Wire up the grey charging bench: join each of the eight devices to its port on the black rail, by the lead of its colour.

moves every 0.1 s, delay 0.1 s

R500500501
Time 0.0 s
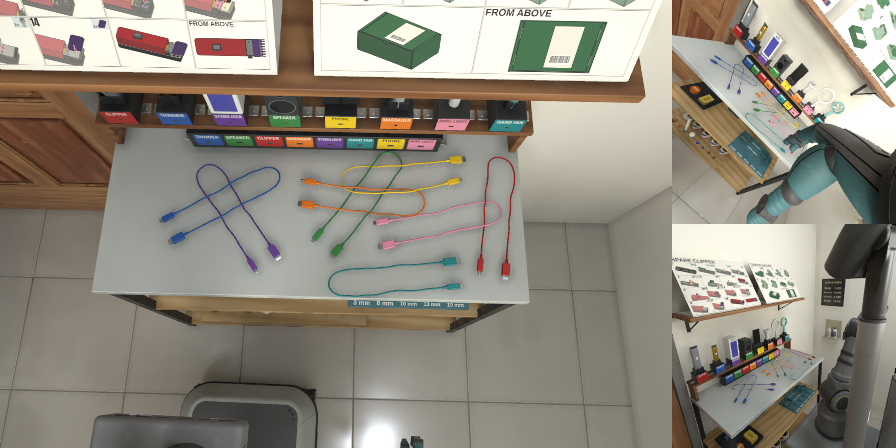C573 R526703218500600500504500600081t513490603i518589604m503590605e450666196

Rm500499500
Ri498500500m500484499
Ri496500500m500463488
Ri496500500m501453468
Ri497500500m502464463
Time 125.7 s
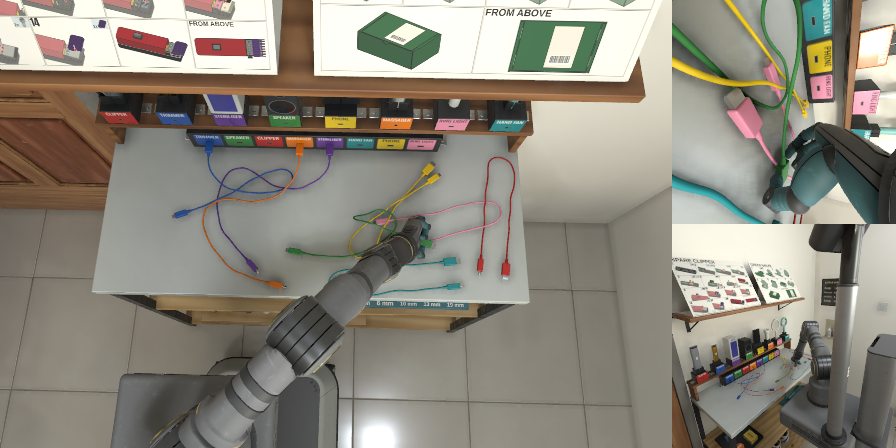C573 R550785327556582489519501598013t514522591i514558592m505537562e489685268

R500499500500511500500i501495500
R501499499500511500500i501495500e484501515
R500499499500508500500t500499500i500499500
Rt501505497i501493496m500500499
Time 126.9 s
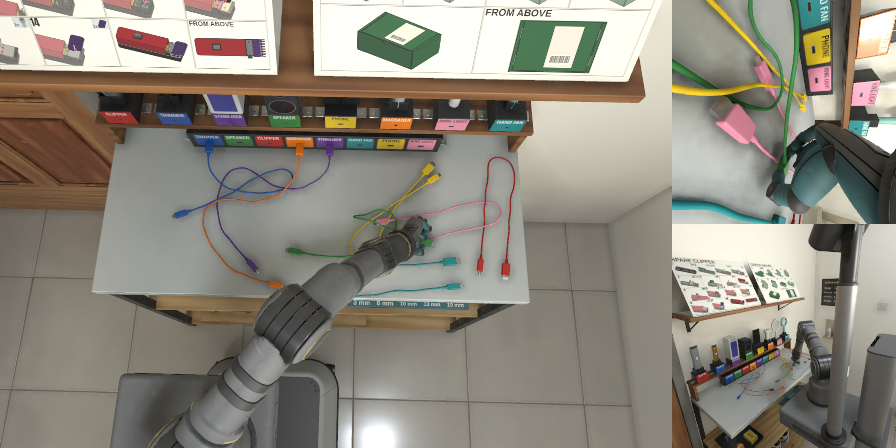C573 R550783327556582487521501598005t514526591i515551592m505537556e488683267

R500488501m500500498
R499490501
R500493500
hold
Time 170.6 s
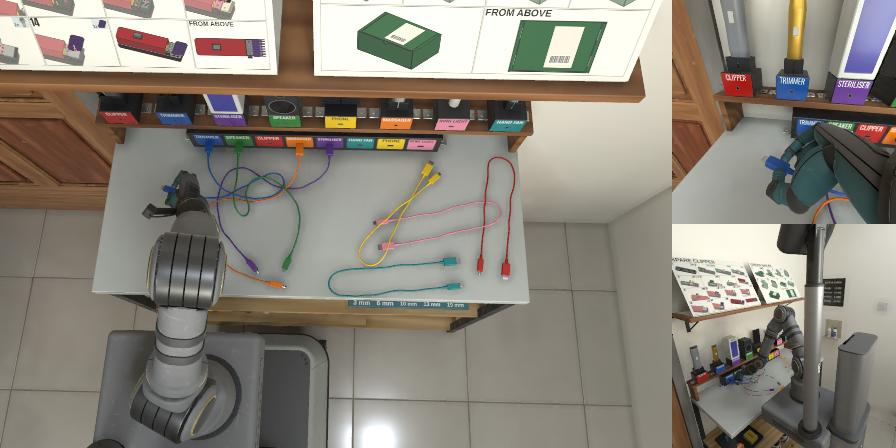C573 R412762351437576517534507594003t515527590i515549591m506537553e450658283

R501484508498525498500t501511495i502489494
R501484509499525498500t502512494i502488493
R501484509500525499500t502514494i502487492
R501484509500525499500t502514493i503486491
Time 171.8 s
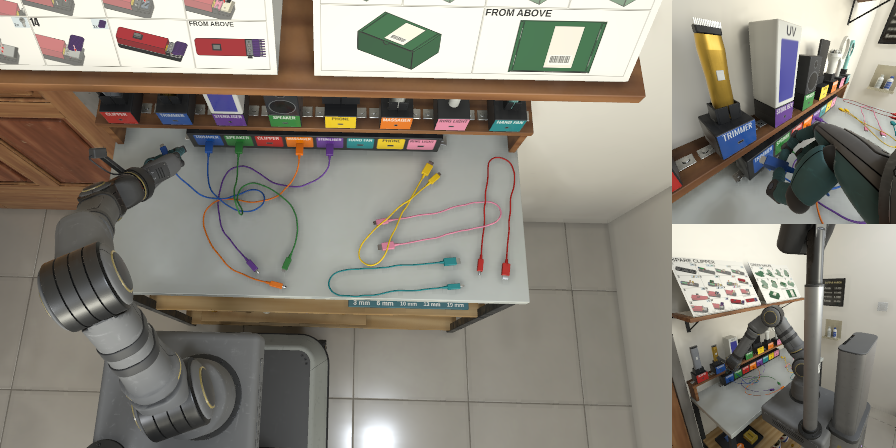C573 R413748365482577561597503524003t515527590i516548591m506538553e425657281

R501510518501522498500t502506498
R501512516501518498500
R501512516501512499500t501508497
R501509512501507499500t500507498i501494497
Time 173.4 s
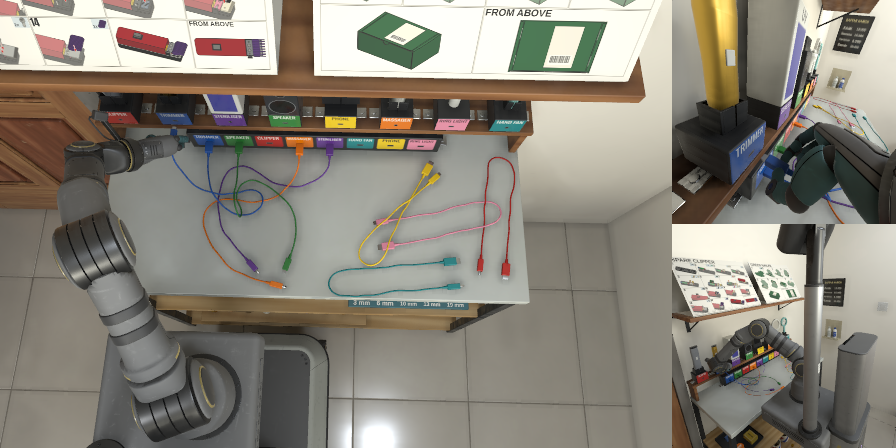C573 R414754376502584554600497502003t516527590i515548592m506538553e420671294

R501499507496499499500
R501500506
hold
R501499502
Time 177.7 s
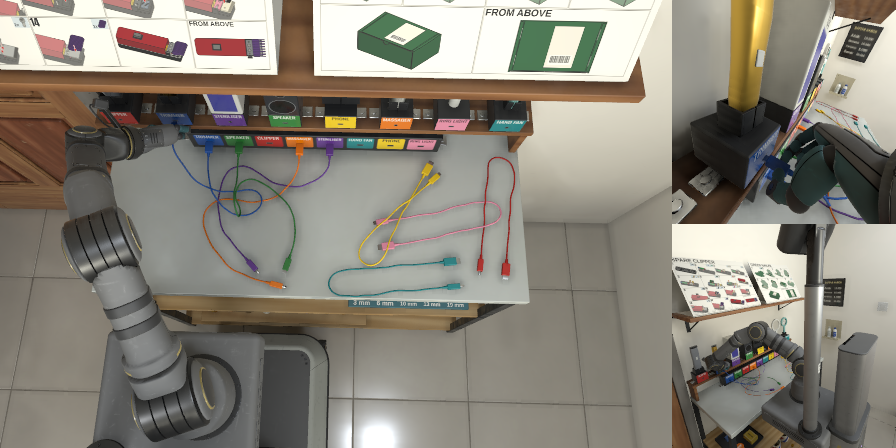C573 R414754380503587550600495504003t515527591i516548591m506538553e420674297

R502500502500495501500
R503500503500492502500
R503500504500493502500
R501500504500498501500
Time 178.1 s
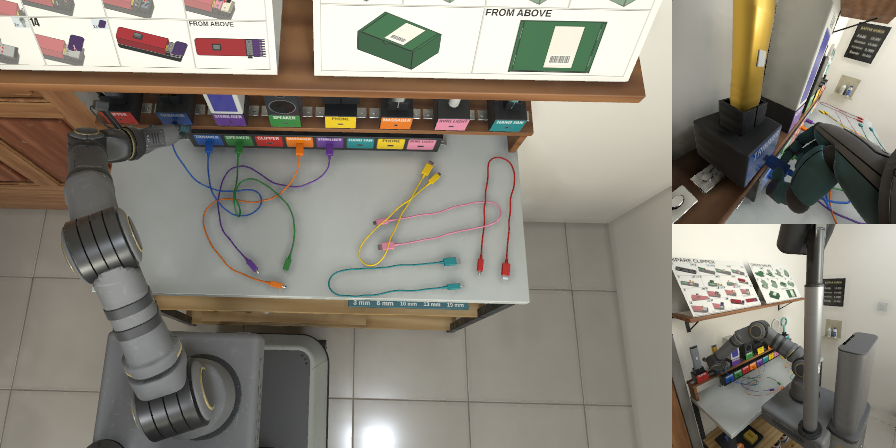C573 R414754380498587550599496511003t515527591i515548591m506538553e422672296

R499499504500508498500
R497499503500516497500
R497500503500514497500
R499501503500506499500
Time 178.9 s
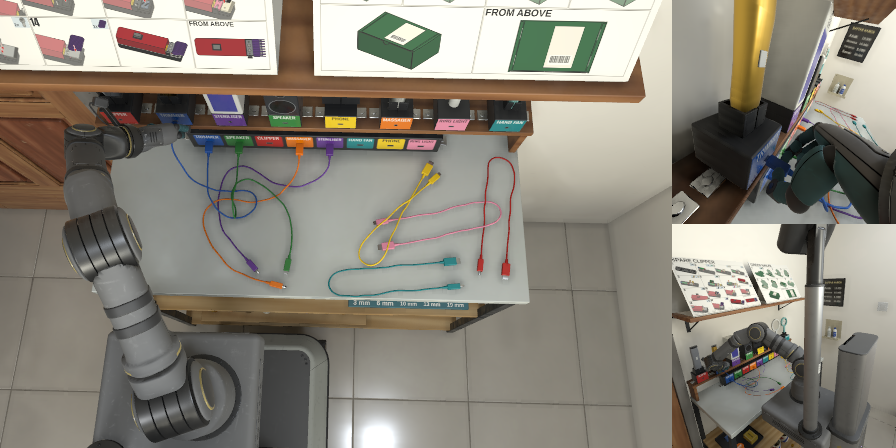C573 R414754381499587550600496509003t515527591i515548591m506538553e422673296

R499500504500507498500
R497500504500516497500
R497500504500514497500
R499500504500506499500
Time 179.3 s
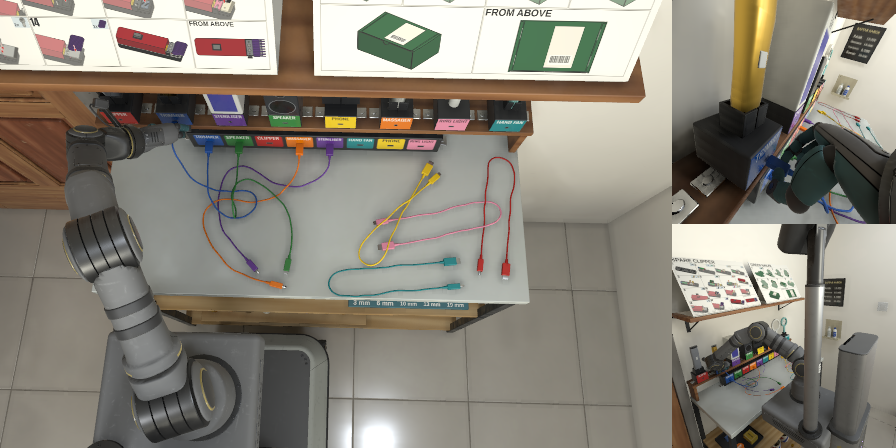C573 R414754381506587549600493499003t515527591i515548591m506538553e419677298

R503500505500493502500
R505500505500484504500
R504499505500485503500
R502500504500494501500
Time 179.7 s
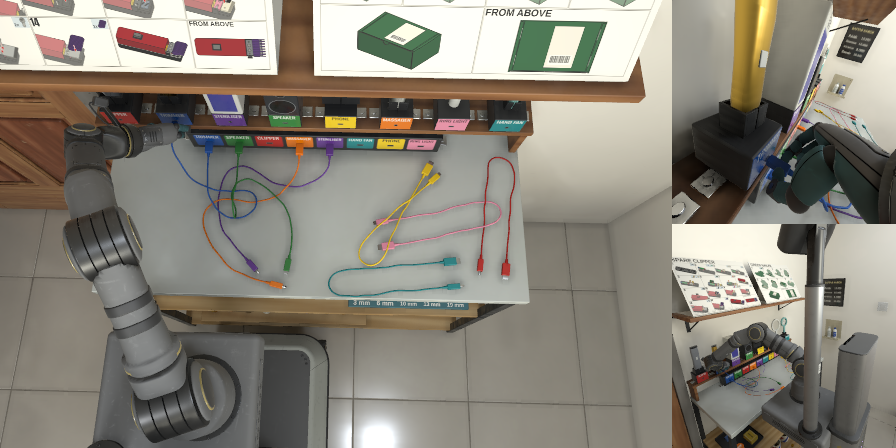C573 R414754381500587550600495509003t515527591i515548591m506538553e422673297

R499500504500507499500
R497500504500516497500
R497500503500514497500
R499500503
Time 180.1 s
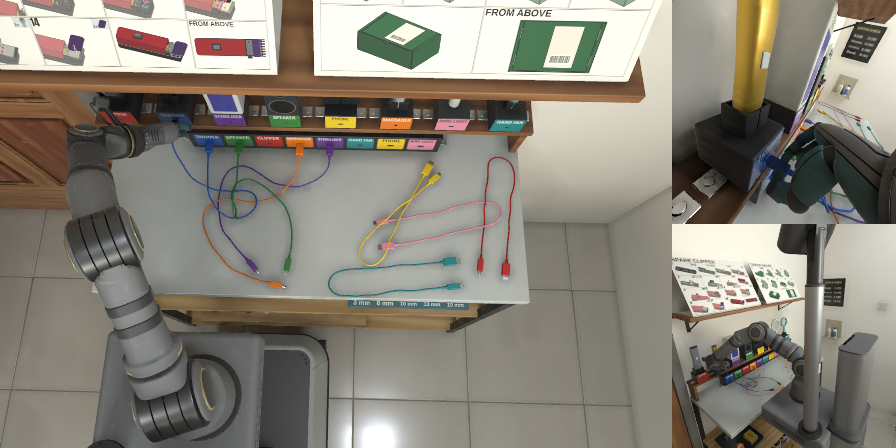C573 R414754382506587549600493499003t515528591i515548591m506538553e419678299

R501500503500497501500
R502499503500492502500
R502499503500493502500
hold
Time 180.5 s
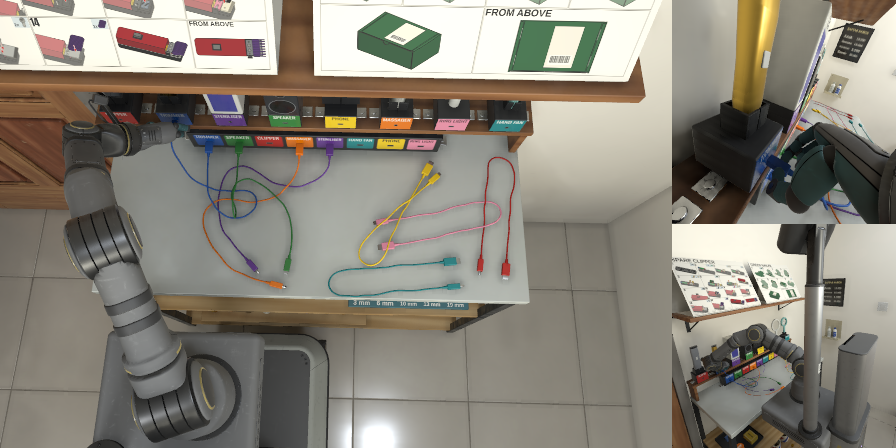C573 R414754382504587550600494502003t515528591i515548591m506538553e420676298

R501500503
hold
hold
R501499501
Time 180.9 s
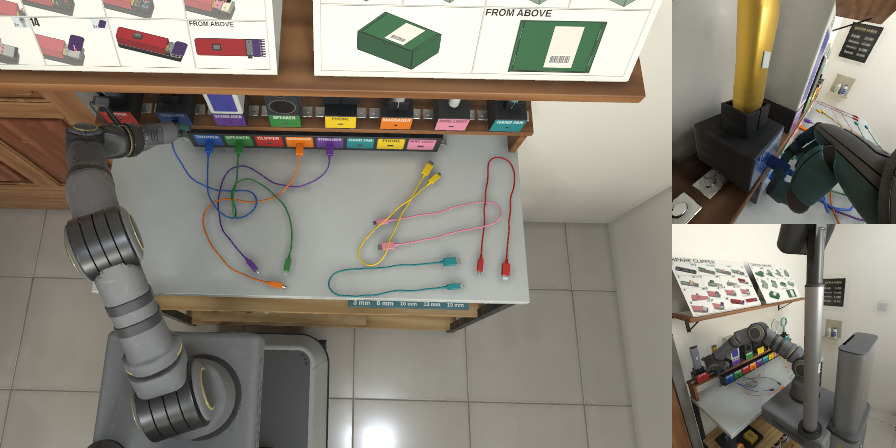C573 R414754382503587550600495504003t515528591i515548591m506538553e420675298

R501499499
R501499498
Rt503523485i505480485
Rt502521487i504481487
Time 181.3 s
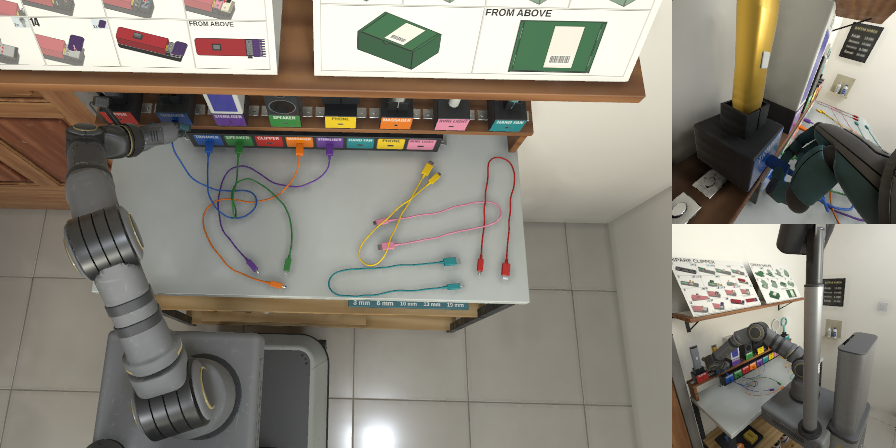C573 R414754381503587550600495504003t516528591i515548591m506538553e421675297

hold
Rt503523484i505479484
Rt501513493i502488493
Rt500500499i500499500
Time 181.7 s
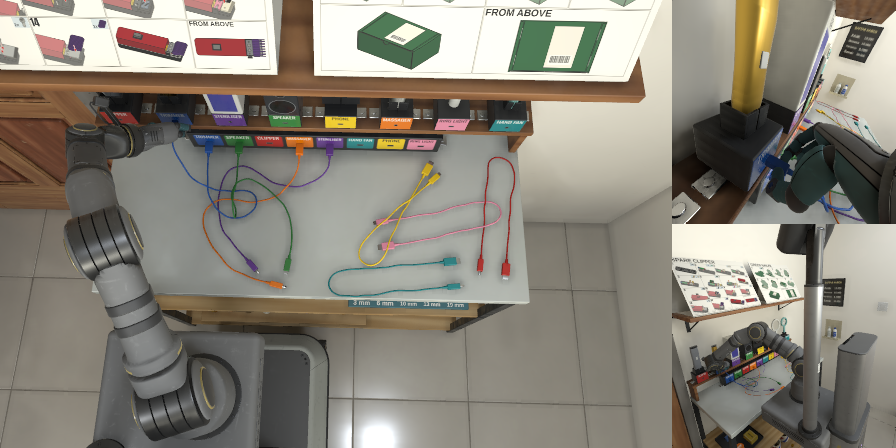C573 R414754381503587550600495504003t516528591i516548592m506538553e421675297

Rt500499500i500501500
Rt500498500i499502499
Rt500498500i499502499
Rt500497500i499502500
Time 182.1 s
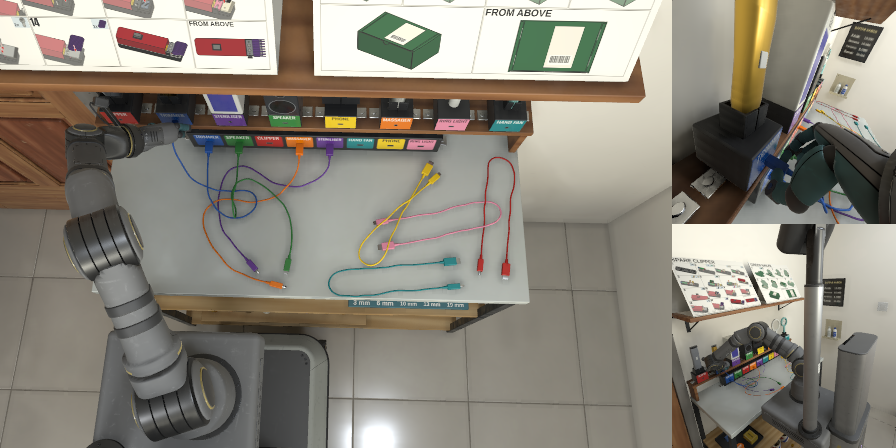C573 R414754381503587550600495504006t516526591i515551592m506538553e421675297

Rt499493500i499508500m500499503
Rt498489500i498513500m500499506
Rt497486500i498517499m500499507
Rt498485506i499518506m500500505
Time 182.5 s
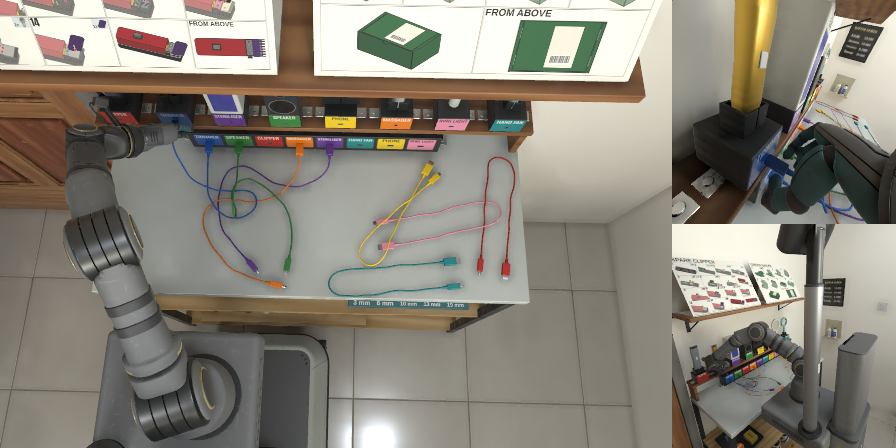C573 R414754381503587550600495504022t514515591i513563592m506536558e421675297

Rt499485511i499518513m500500504
Rt501487512i500511512
hold
Rt500496503i501501502
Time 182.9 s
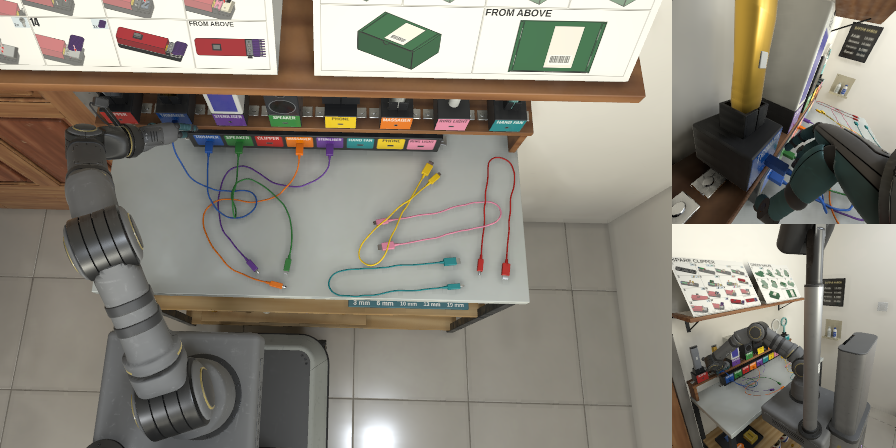C573 R414754381503587550600495504047t514498604i513580605m506536562e421675297

Rt499499501i500501501
hold
R501493495
R501482486500501500500
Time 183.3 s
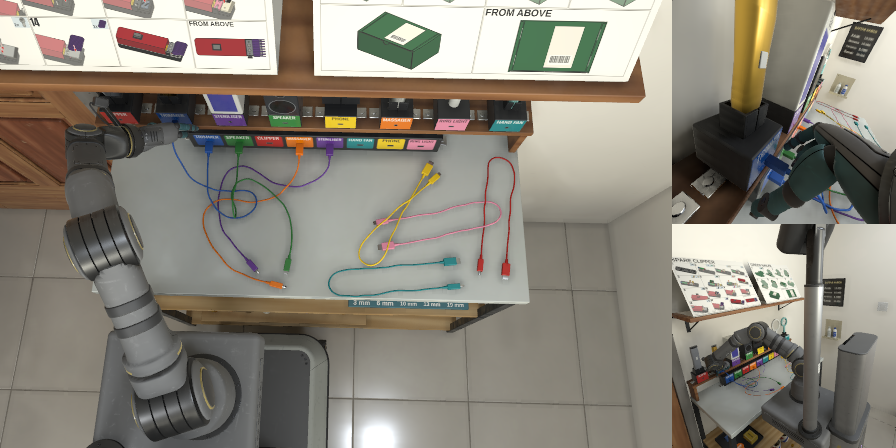C573 R414753381503587550600495504049t513497605i513582606m506536562e421674297

R507474474501505499500
R519474464502511499500
R533482459502516498500
R545492459502519497500
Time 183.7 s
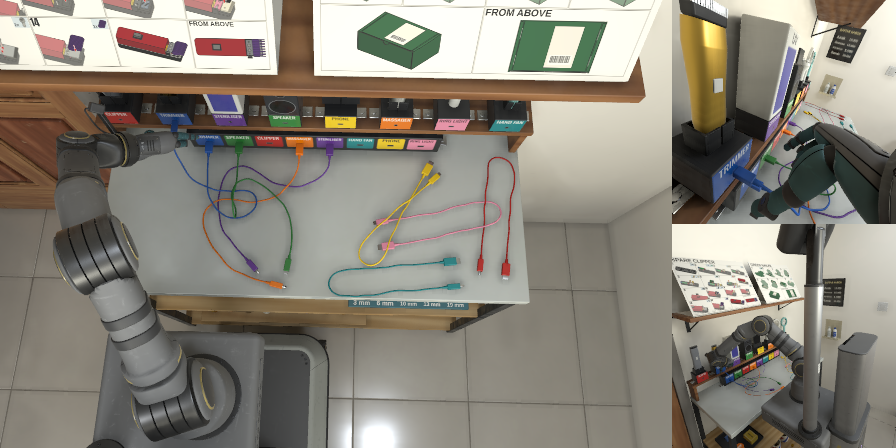C573 R420745369510585551599493492049t513497605i513582606m506536562e424664289

R549501462501518497500
R547505468501516498500
R539505474501511499500
R530504481
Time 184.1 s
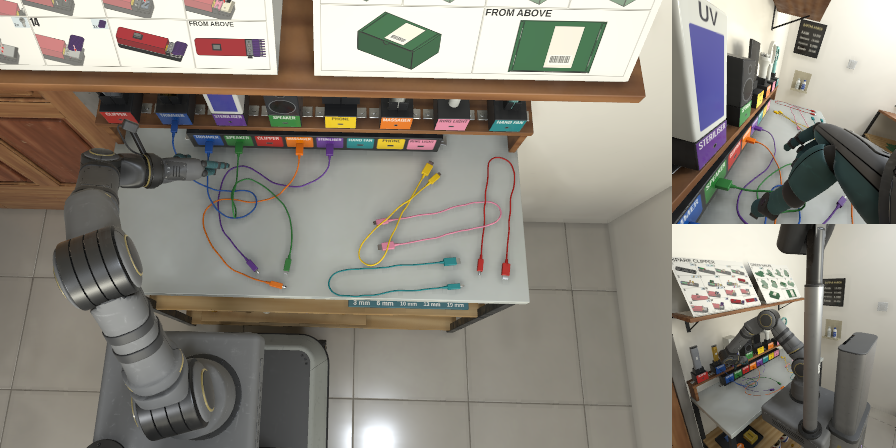C573 R438745356522584550596491472049t513497605i513582606m506536562e428659285

R519503488
R509501494
hold
hold
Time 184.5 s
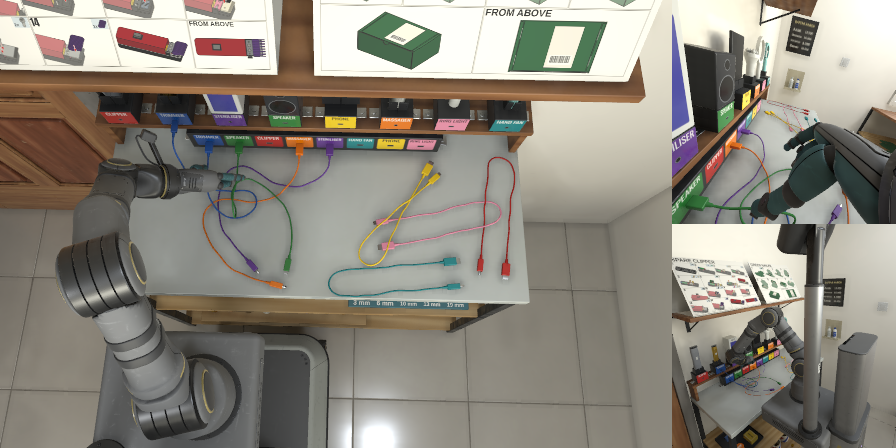C573 R442746353523584550595491471049t513497605i513582606m506536562e429657283

hold
B500497500
B500488500
B500475500
R504500500500500500500 B500462500
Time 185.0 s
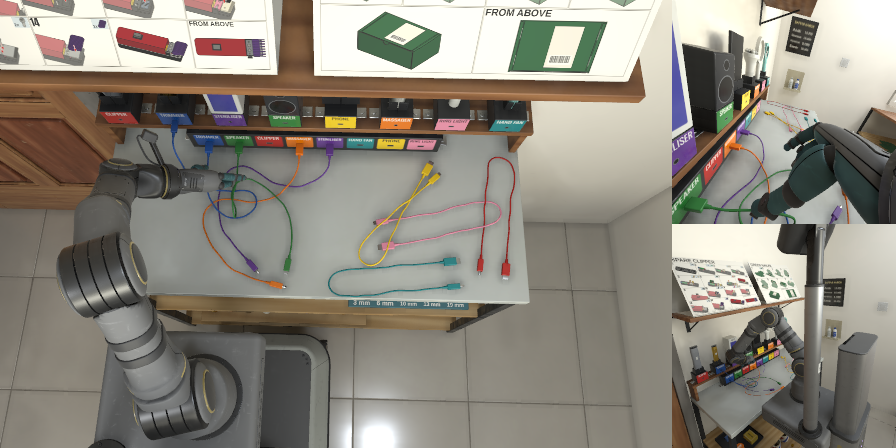C573 R445746353523584549595491471049t513497605i513582606m506536562e434657283

B500452500
B499444500
B499439499
B500437499
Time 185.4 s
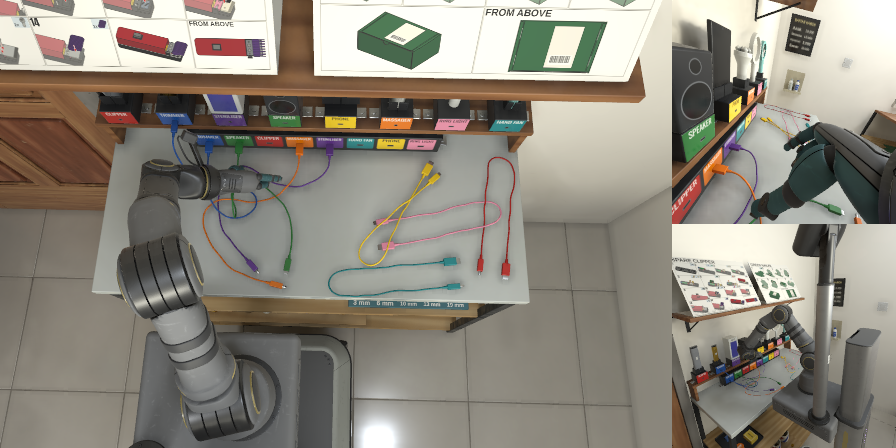C573 R467746352523584549595491471049t513497605i513582606m506536562e458657282

B500439500
R500500501 B500443500
B500450500
B500460500
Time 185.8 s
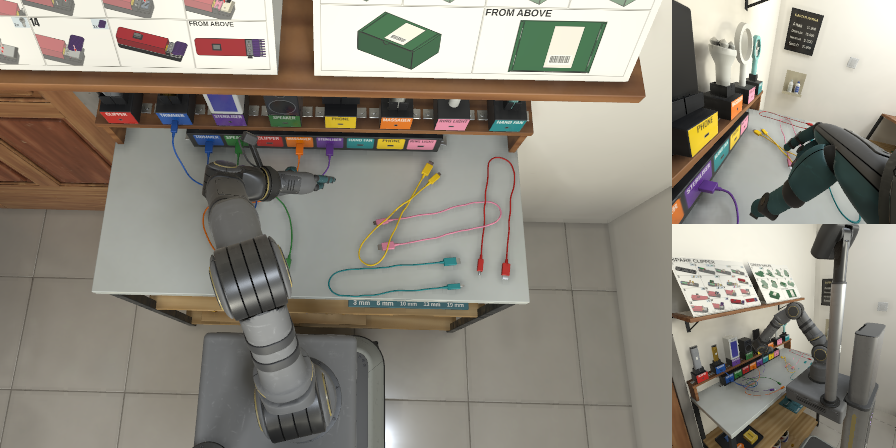C573 R494746352523584549595491471049t513497605i513582606m506536562e482657282

B499472500
B500485500
hold
hold
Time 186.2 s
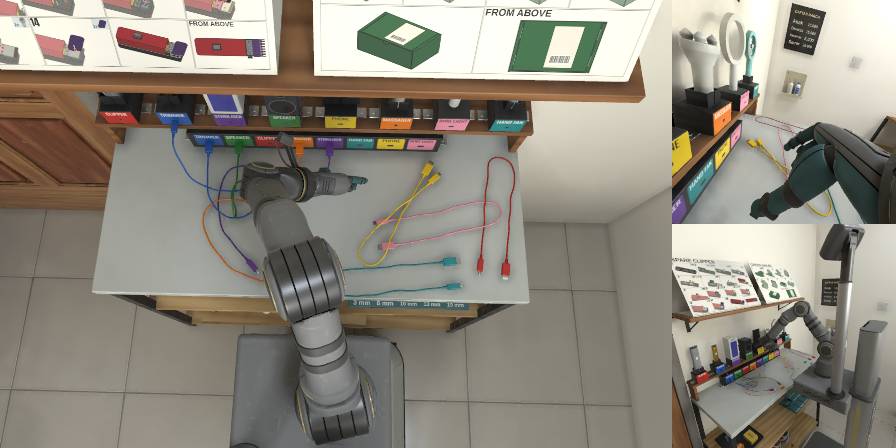C573 R504746351523584549595491471049t513497605i513582606m506536562e490657282

hold
hold
hold
R515500501
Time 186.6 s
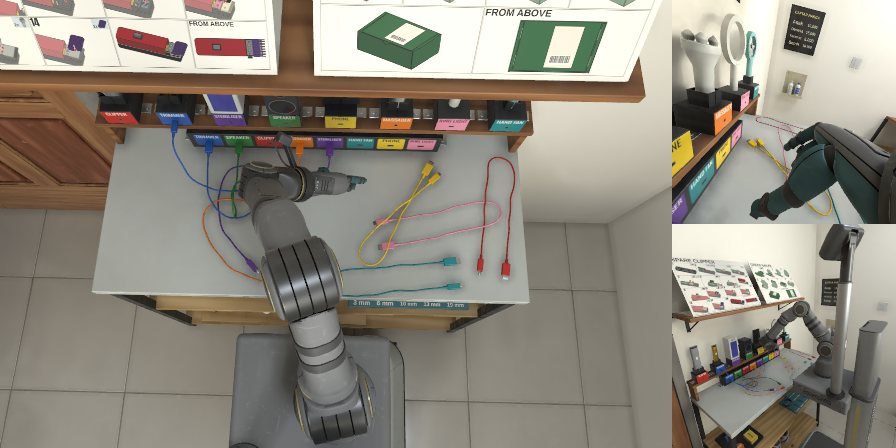C573 R504746352523584549595491471049t513497605i513582606m506536562e490657282

R530500502500501500500
R547500502501506499500
R555500502501512498500
R560501503502517497500
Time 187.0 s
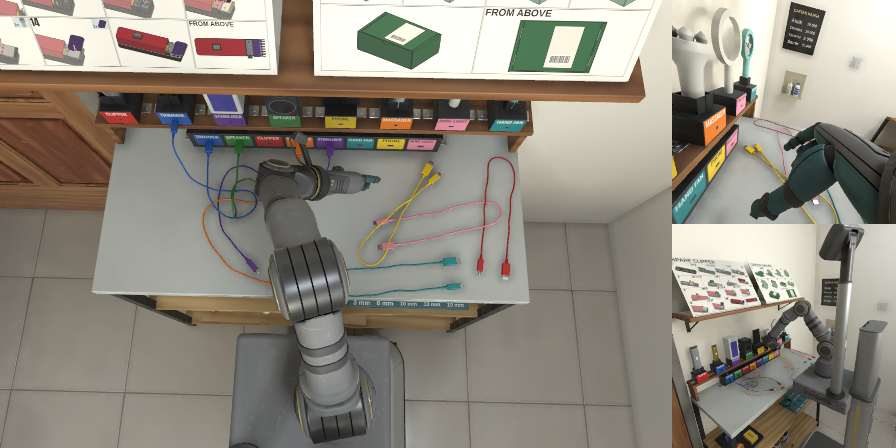C573 R516746352526583549594490466049t513497605i513581606m506536562e494657282

R562503503502520497500
R561509503502522496500
R559516502501522495500
R551529500501522495500
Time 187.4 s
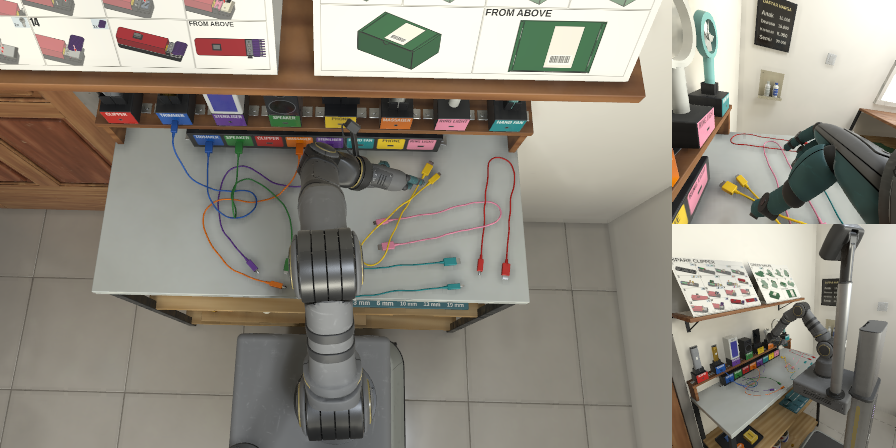C573 R539748353542581541581487442049t513497605i513582606m506536562e499664291

R541540499501520496500
R529545500501517497500
R519542502501513497500
R512534503501508498500
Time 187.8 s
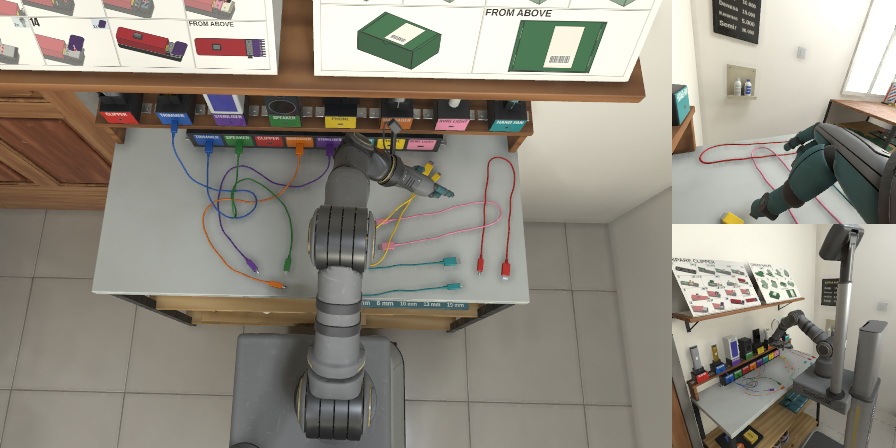C573 R555763353555578530563484424049t513497605i513581606m506536562e504681302

R508525503
R505513502
hold
R500500500
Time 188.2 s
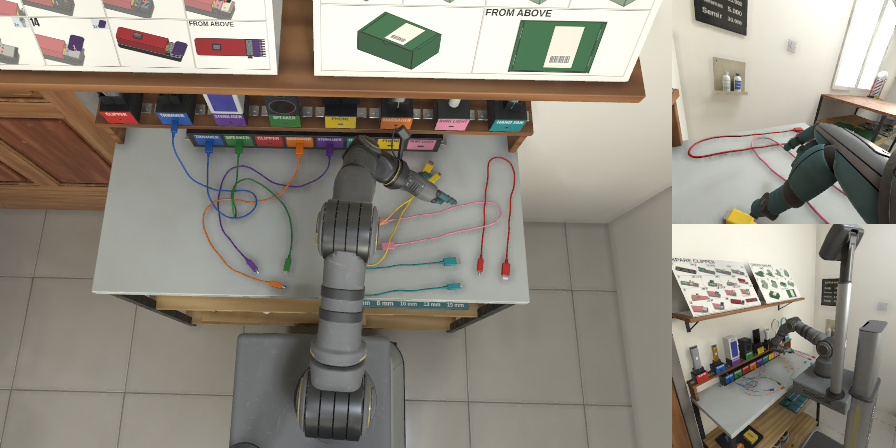C573 R557772354558577527559484421049t513497605i513581606m506536562e505687305

hold
hold
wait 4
R498507500
R496515500
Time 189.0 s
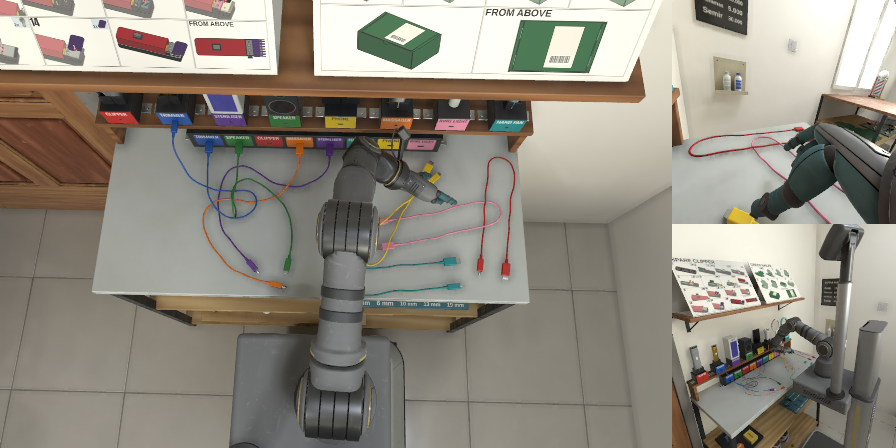C573 R557772354558577528559484421049t513497605i513581606m506536562e505687305

R496520500499500500500
R497519500
R499516499
R500512500
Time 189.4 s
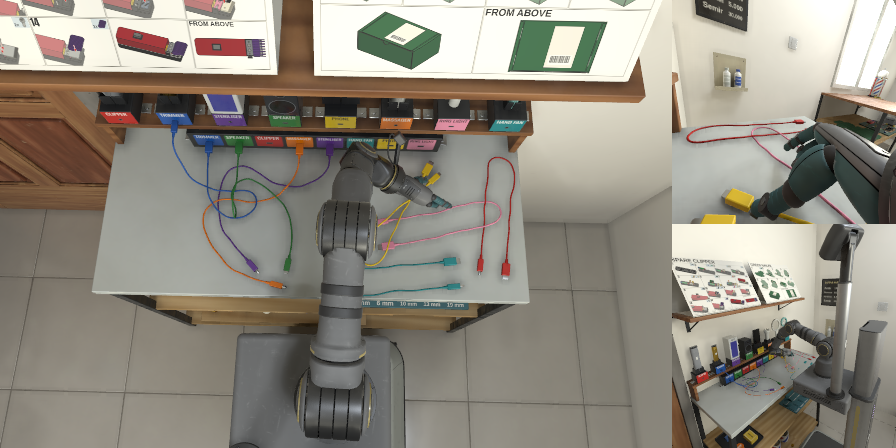C573 R556779354558577527559483421049t513497605i513581606m506536562e504693307

hold
R500503500
hold
Rt499499500
hold
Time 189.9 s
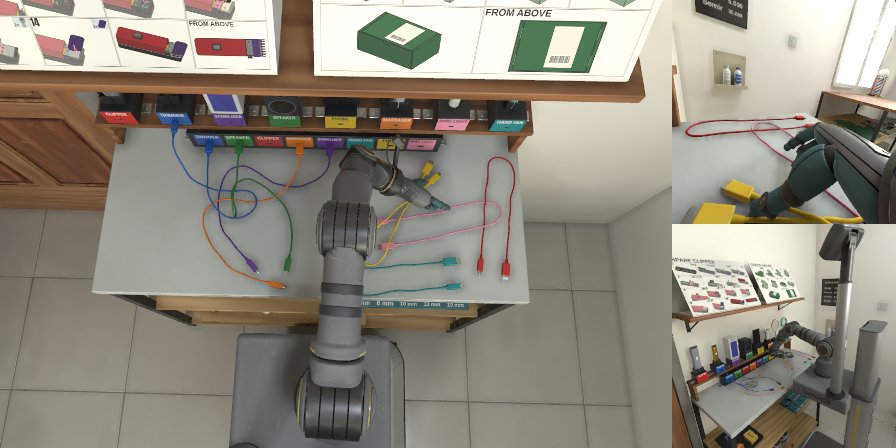C573 R556781354558577527559484421049t514498605i513581606m506536562e504694308

R502500499t499502497i500496495
R505500497t499507492i500490488
R507500495t499512486i500489486
R508500494t499511488i500491490
R507500494t500510492i501490496
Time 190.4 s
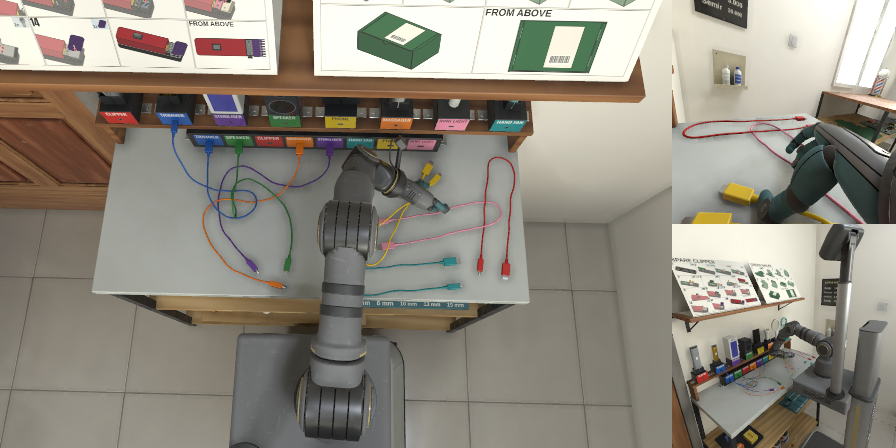C573 R558781352558577527559483421031t513509593i513568592m506536562e505693307

R507499494t500509497i501490499
R506495495501498500500t501506499i501495500
R504489497502495500500i500496500
R502485498504491500500t500501500i500498500
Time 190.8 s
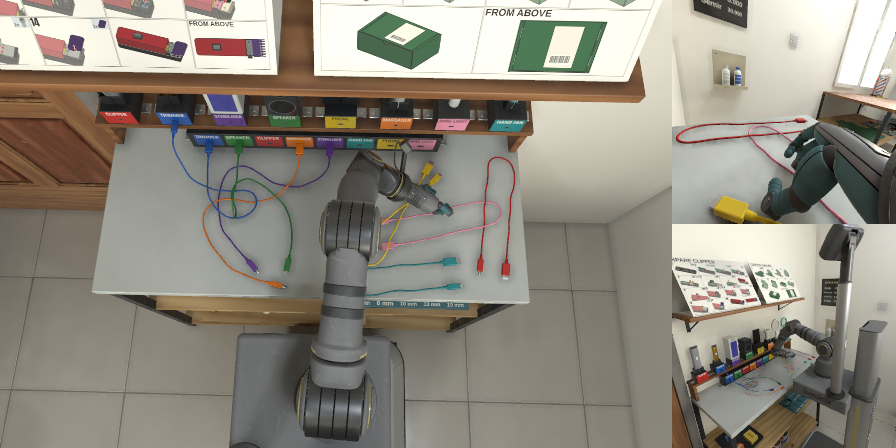C573 R560780351557577529561484422019t514517590i514560592m506536562e506690306

R501485499506486499500
R500487499508483500500t500502500
R498490499508482501500i500497499
R496495499508482501500t501508498i502492497m500500498e486481491
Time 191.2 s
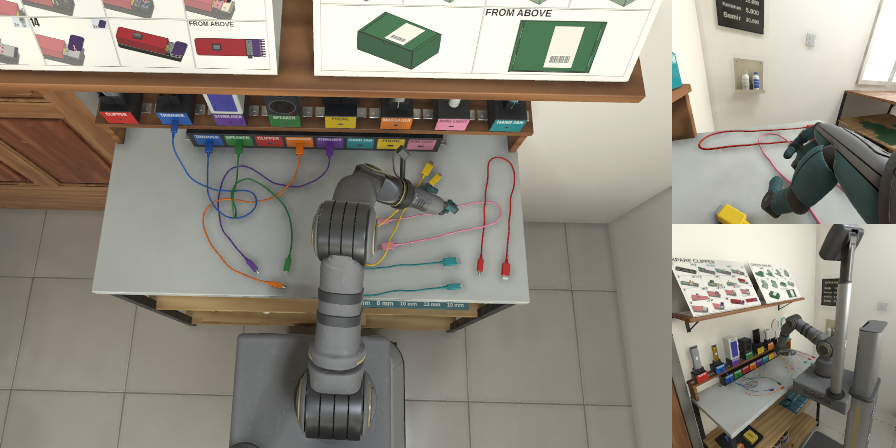C573 R560775351549573547576491435016t514519591i514558592m506536562e503680302

R494500498508482502500t500501499i500499499m500500501
R493504498507484502500t500501500i499503501m500500501
R493506498505486502500t500498501i499505502
R495505499504490502500
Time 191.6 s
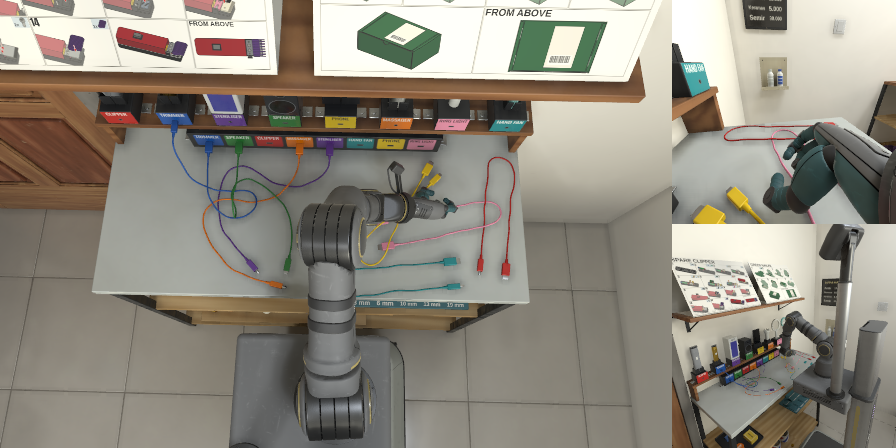C573 R557775351535569563588498453013t514521590i514558591m506536562e498676300

R498503500
hold
hold
hold
hold
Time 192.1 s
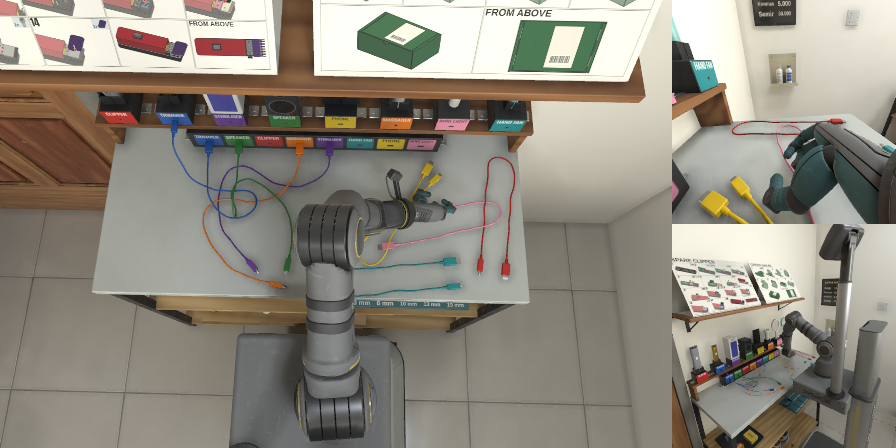C573 R556776351532568566590500457014t514521590i514558592m505536562e498676300

R501499502498503499500t499494500i499505500
R502498504497507499500t498489501i498511500
R501498505496509498500t499486506i499516506
R501498505496510498500t499485510i499517512
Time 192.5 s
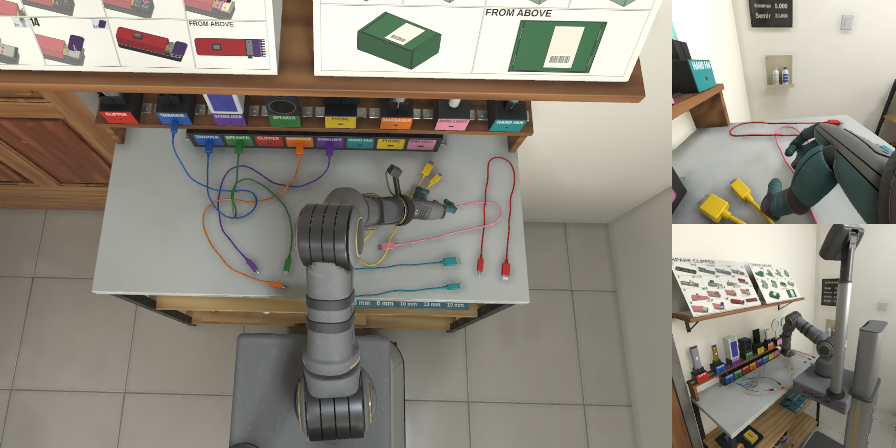C573 R556776352537570561587497451028t513511592i513568594m505536562e498677301

R501499505495511499500t502486512i500513512
R502499505495511499500t501492508
R502499505495511499500
R502498505495510499500t499499501
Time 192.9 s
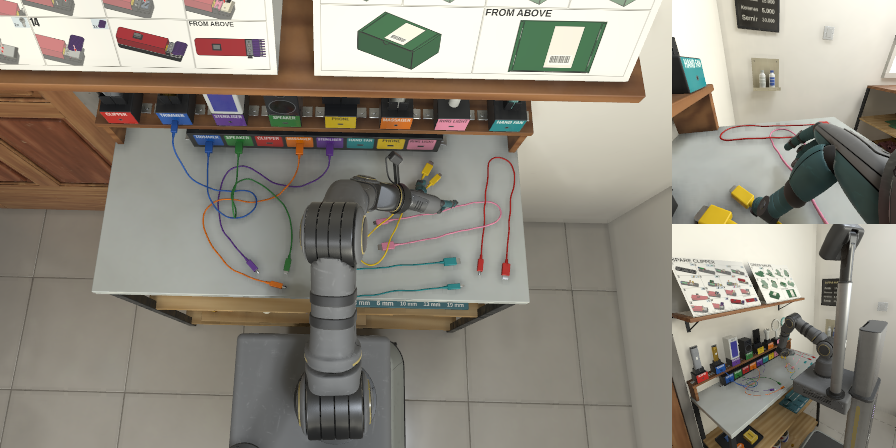C573 R557775354546573551579492439048t514498604i513582605m505536562e500680303

R501498505495510500500t499499500
R501498505495510500500
R501499504495511500500
R502499505495511500500
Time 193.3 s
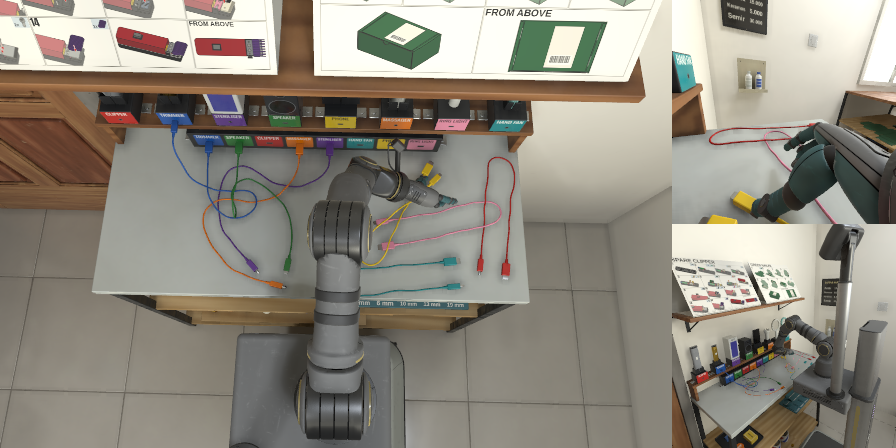C573 R558775355553576539570487429049t513498604i513581605m505536562e503685305

R502498506496510500500
R502499505496509500500
R501504503
R500509501
